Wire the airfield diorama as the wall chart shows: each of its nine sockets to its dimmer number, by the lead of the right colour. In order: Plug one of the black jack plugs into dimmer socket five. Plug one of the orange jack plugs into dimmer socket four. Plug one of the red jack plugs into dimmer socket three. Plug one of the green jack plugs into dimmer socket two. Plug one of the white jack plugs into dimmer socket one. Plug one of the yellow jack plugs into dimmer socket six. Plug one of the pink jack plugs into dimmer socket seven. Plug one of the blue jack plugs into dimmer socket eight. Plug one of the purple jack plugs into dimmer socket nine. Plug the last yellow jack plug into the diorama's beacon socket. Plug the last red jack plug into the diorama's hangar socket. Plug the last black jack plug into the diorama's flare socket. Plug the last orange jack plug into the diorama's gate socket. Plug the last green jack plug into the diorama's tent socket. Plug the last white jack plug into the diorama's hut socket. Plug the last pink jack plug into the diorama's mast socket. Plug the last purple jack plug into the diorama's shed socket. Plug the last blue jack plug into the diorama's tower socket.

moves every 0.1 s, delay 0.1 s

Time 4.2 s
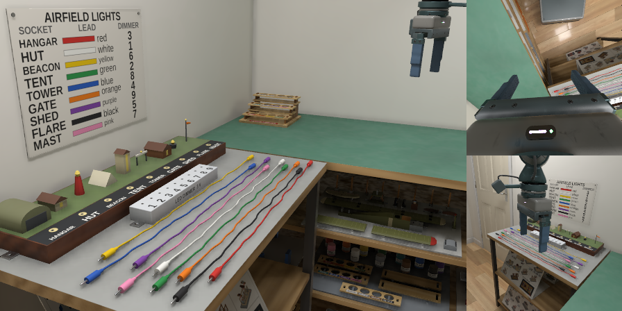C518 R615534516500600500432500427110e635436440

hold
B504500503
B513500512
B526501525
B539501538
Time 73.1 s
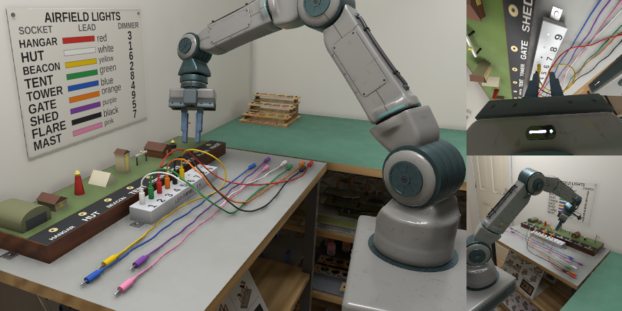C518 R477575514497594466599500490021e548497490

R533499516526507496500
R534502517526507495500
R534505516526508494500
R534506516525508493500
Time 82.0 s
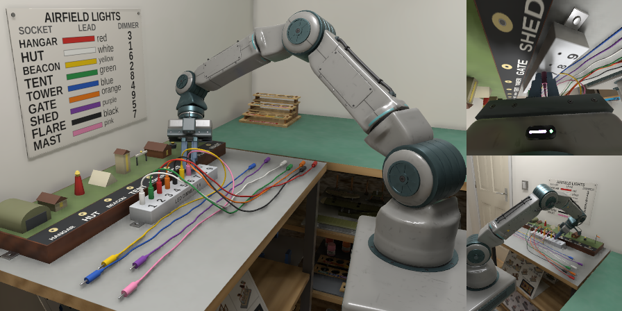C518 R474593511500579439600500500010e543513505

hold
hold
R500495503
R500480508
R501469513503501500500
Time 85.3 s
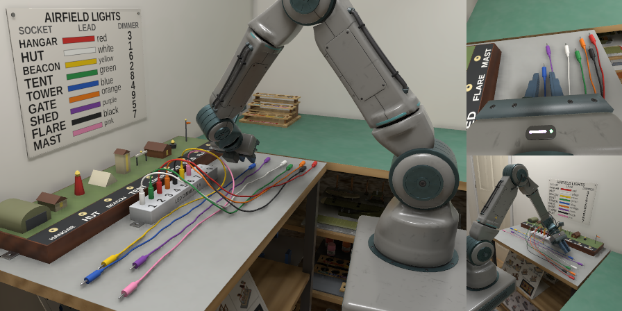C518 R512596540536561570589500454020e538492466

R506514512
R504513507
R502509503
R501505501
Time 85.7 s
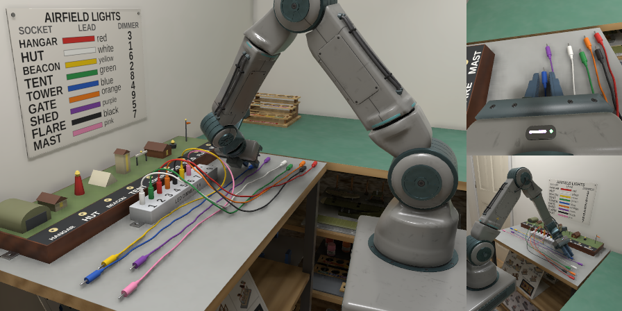C518 R515601545537561570588500453020e535495470

R500503500
hold
hold
R500502501499500501480
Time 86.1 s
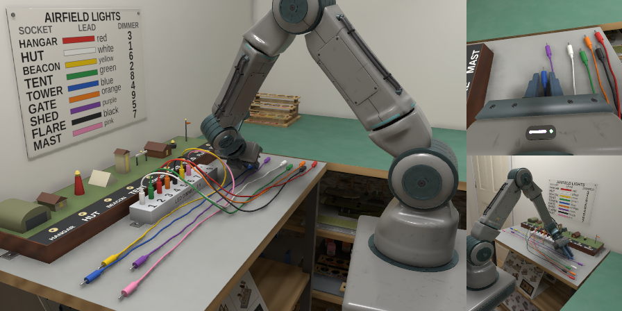C518 R515602545538561570588500453020e534496470

hold
hold
R500501500
R498493498499500501500
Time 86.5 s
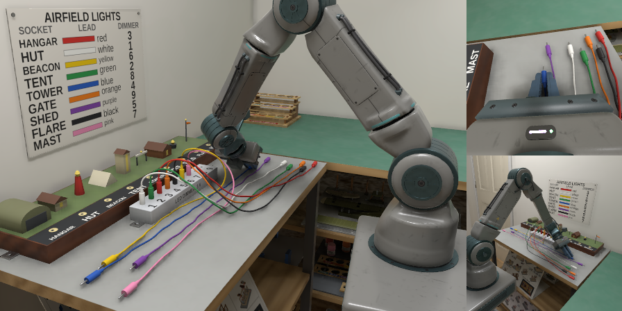C518 R515602545537561570588500453011e534496470

R494479494496499502500
R489468491490497505500
R485466490483494508500
R480469491479493510500
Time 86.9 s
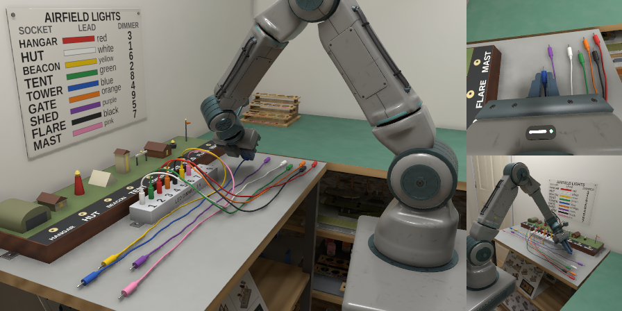C518 R511593542532570564590500455011e541491469

R476472492477493510500
R472476493477493509500
R471479495477492509500
R470481495476492509500
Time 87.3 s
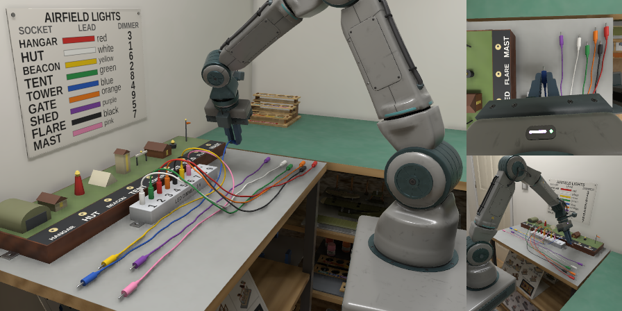C518 R501582539516590541594499465011e554485471

R470481496476492508500
R470482495475492507500
R470483494475492506500
R471485493475493506500
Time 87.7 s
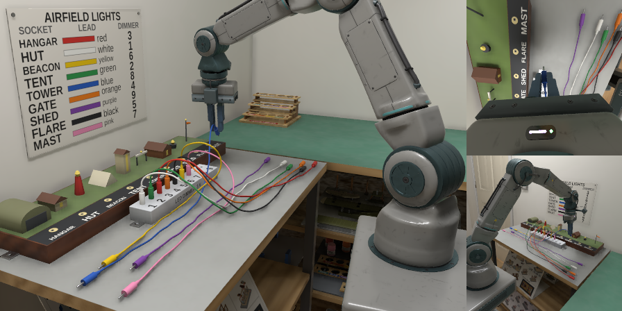C518 R489573537503600508597499477011e555488480

R472488490475493505500
R475492485475493504500
R477496480475493503500
R481502477475493503500
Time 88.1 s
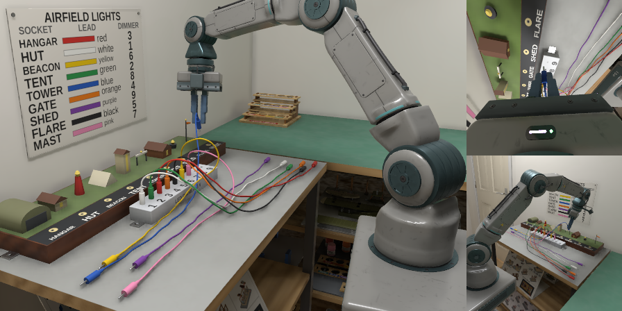C518 R478568532497596473599500488011e550498493

R484508475475493502500
R488518478478493501500
R491530484483495500500
R498536489489497500500
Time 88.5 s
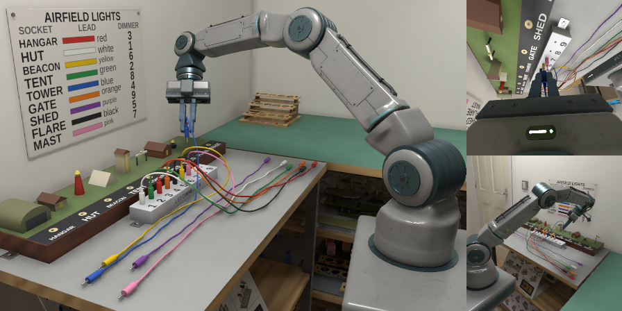C518 R471573522499582443600500498011e543511504

R506535493
R513527493
R516516493
R514506494
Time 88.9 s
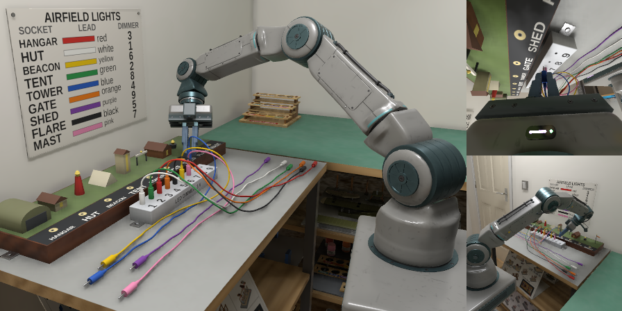C518 R474587519500578438600499500011e543516508

R507501497
hold
hold
hold
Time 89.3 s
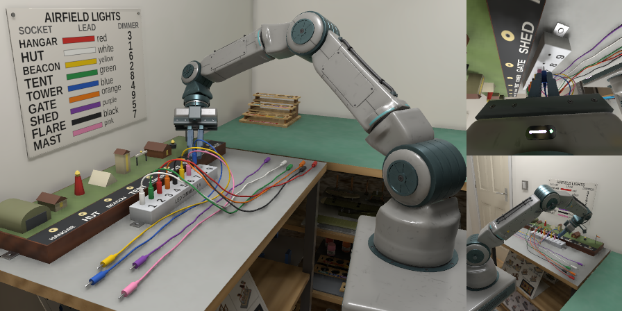C518 R477588518500579438600499500011e545513507

hold
hold
hold
hold
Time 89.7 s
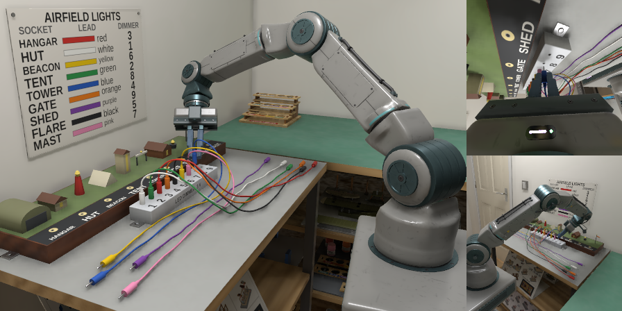C518 R477588518500579438600499500011e545513507

hold
hold
R500500499
R501503499
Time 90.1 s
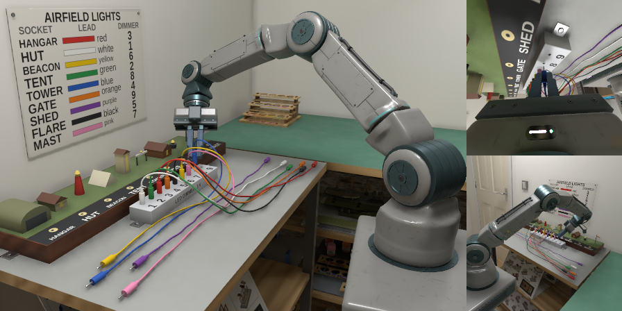C518 R477588518500579438600499500011e545513507

R501505499
R500506500
R500506500
R500506500
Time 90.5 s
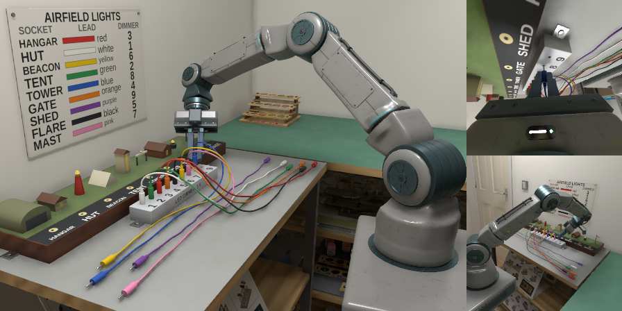C518 R477590518500579438600499500011e545514507

R500506500
R500507500
R500508500
R500508499
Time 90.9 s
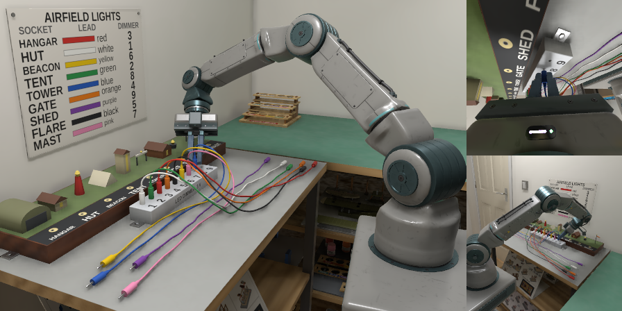C518 R477591518500578438600500500011e545514508

R500509499
R500511499501500500500
R500512499
R500511500
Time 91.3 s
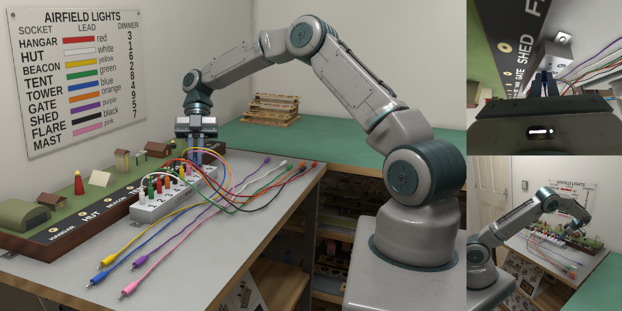C518 R477593518500578438600500500011e545515508

R499501500500500500500
R500500500
hold
R500500500501500500500
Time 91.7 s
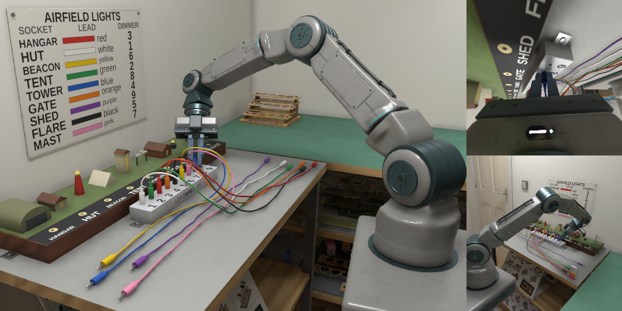C518 R477593518500578438600500500011e545515509

hold
hold
R500500500500500500510
hold
R500499500
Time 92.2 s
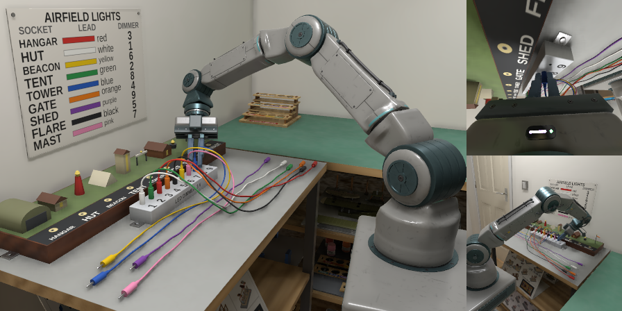C518 R477593518500578438600500500021e545515509

R500488504501500500500
R501474510
R503465515507502500500
R505465517515504499500
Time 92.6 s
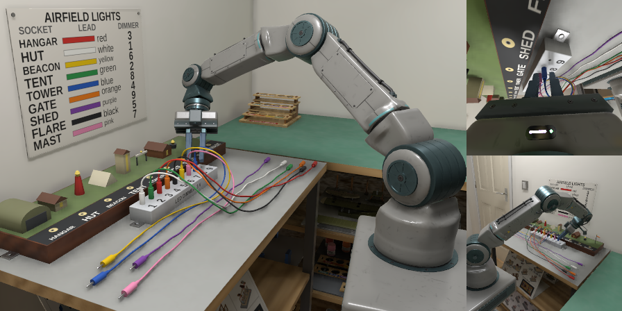C518 R477588520500579439600500500021e546514508

R511469517522505499500
R518476518525506499500
R526485519526506498500
R530493518526506497500
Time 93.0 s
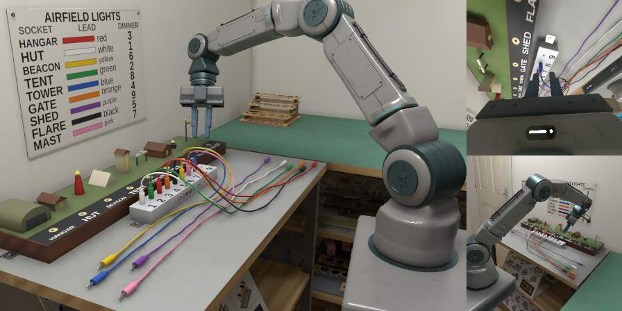C518 R482576527497593463600500493021e552500498

R531500518525506496500
R532503518525507496500
R532504517526507496500
R532505516526506495500
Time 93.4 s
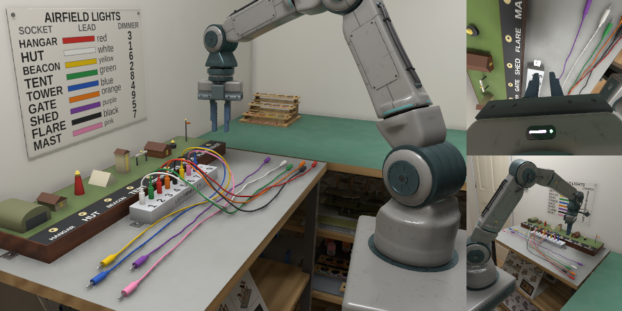C518 R494574535500600499599500483021e559488483

R531508516526506493500
R530512517525507493500
R528515515525507493500
R527518513525506492500
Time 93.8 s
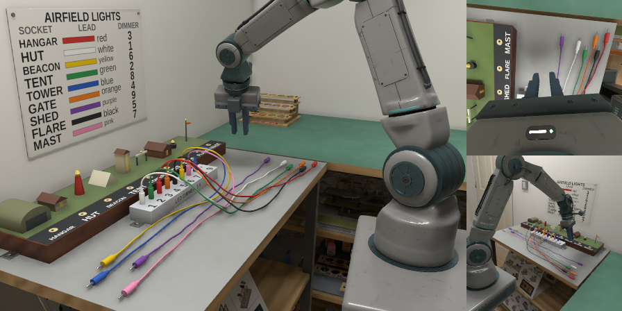C518 R508578542509593535597500474021e562482472

R524522512525506491500
R521524511525506491500
R518525509522506492500
R515524507517504493500
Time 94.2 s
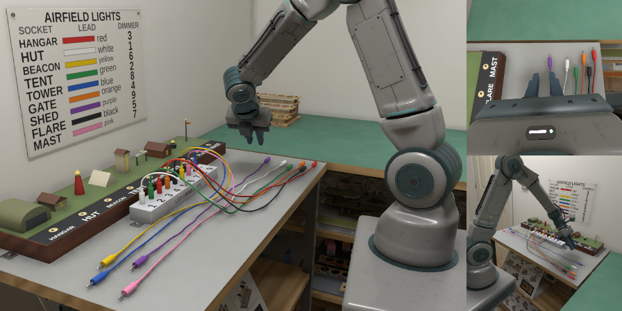C518 R518586547523574563594500465021e555484468

R510518505510503496500
R504508503504501498500
R501501501
hold
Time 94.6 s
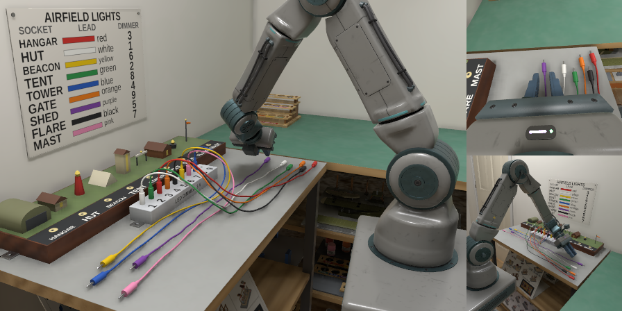C518 R522593549530561573592500462021e545489470

hold
R504504509
R508508519
R509513522500501500500
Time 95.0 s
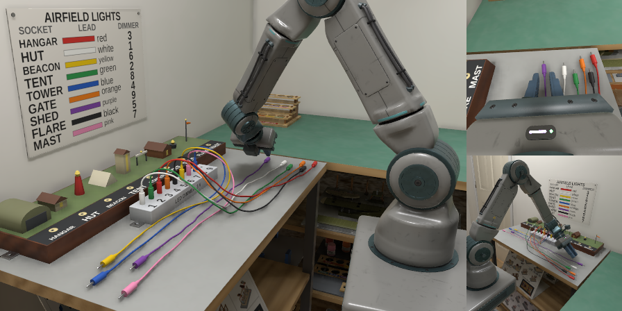C518 R523594551530561573592500461021e545489470

R507514518
R504514512
R503512507
R502509503
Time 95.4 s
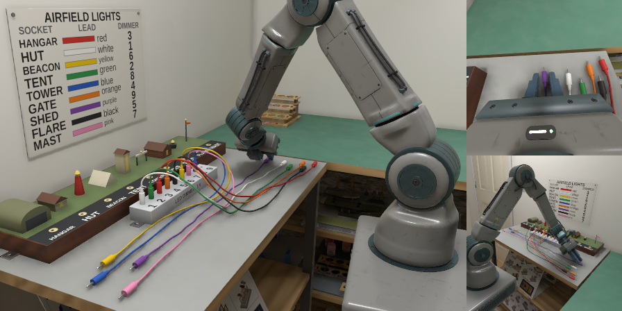C518 R526600558531561573592500461021e542493476

R501506501
hold
hold
R500501500500500500479
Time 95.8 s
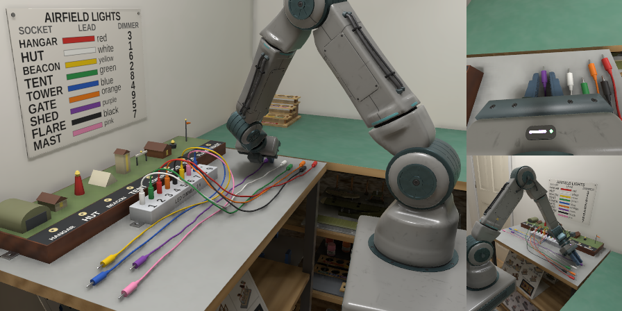C518 R526602559531561573592500461021e540494477

hold
hold
hold
R499499499499500500500
R496487495497499501500
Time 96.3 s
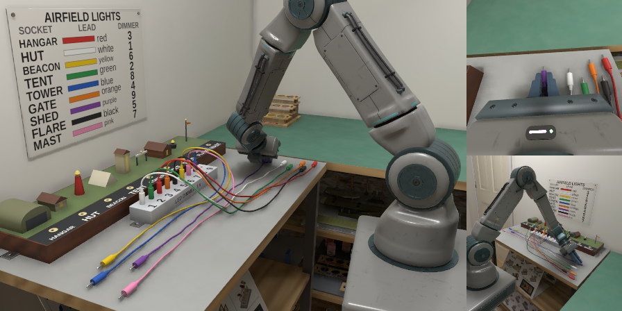C518 R526602559531561573592500461010e540494477

R491473491493498503500
R485466488487497505500
R479467488481495507500
R473471488477494508500
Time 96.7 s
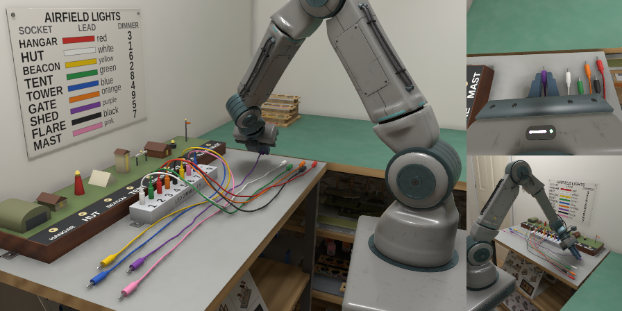C518 R523593555527569567593500463010e549488473

R469474488476494509500
R466479489476494508500
R465481490475493508500
R464482490475493507500
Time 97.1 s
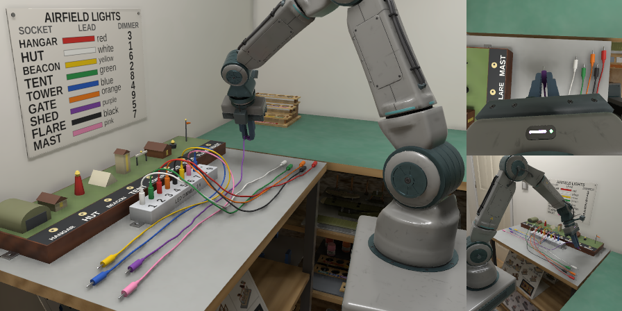C518 R511582551513589543596500471010e559484475

R464482490475493506500
R465483490475494506500
R466484490475494505500
R466486489475494504500
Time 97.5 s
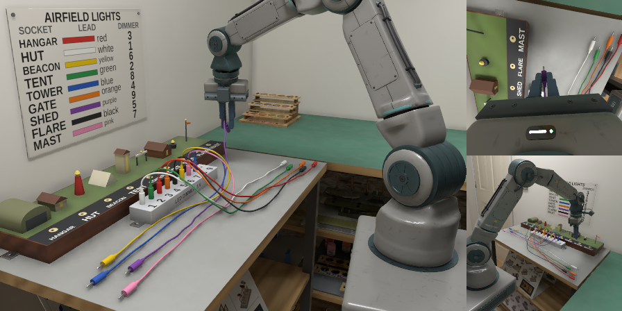C518 R496574546502600510598500481010e558489486

R467488485474494504500
R471493480474494503500
R475497476475494502500
R478505473475494501500
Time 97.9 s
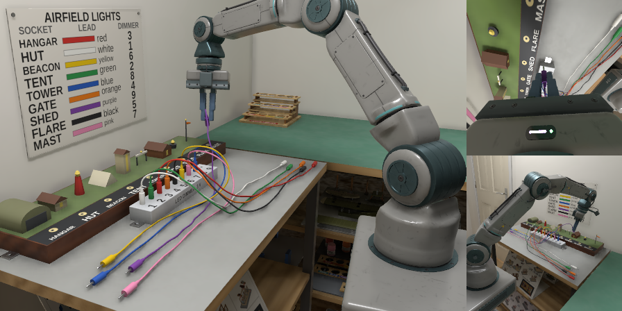C518 R483569540497596474599500490010e551502499

R483512473475494501500
R489525478480495501500
R494534485486497500500
R501536490492499500500
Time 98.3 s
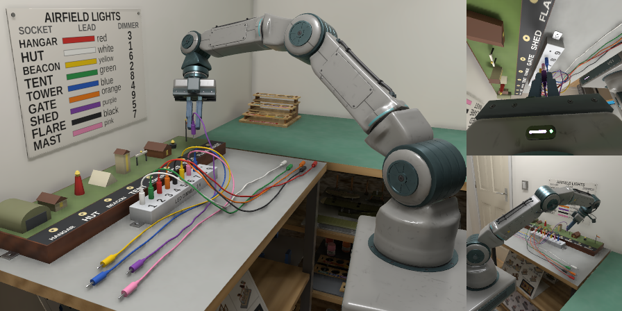C518 R475574530499583444600500499010e544516508

R509533493
R515521493
R516510492501500500500
R511503495
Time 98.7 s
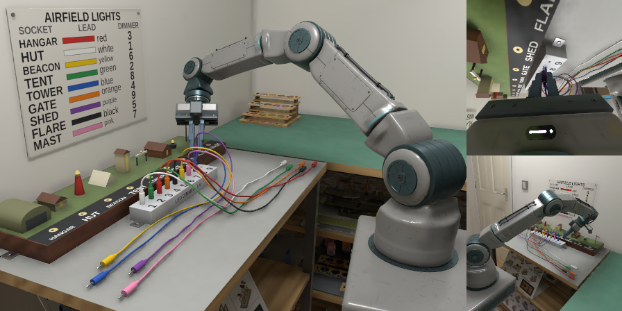C518 R478587526500578438600500499010e545518511

R504501498
hold
hold
hold
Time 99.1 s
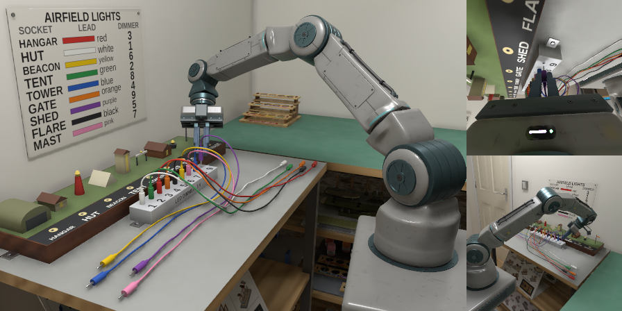C518 R480588525500579438600500500010e548515510

hold
hold
hold
hold
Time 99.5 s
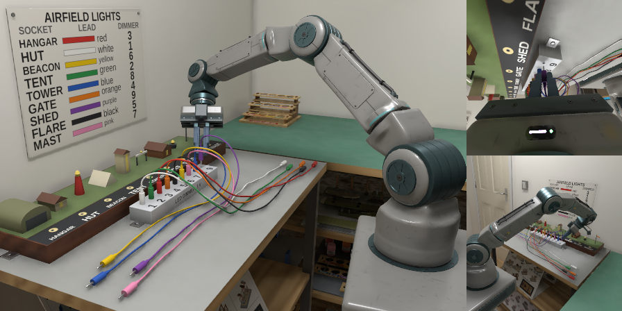C518 R480588525500579438600500500010e548515510

R500501500
R500503501
R500505501
R500506500
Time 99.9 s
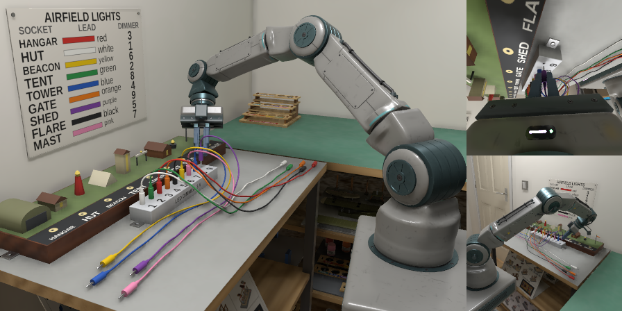C518 R480588525500579438600500500010e548516511

R501506500
R501506500
R500507500
R500508500
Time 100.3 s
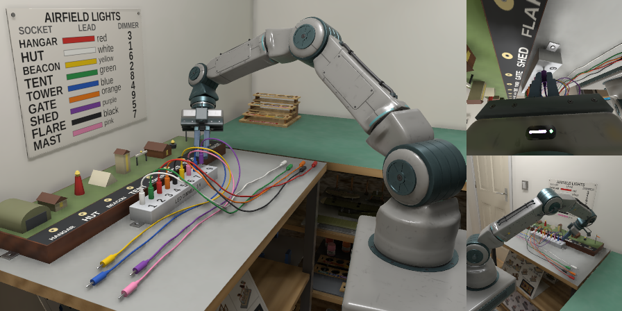C518 R481590525500579438600500500010e547516511

R500509500
R500508500
R500510499
R500512499
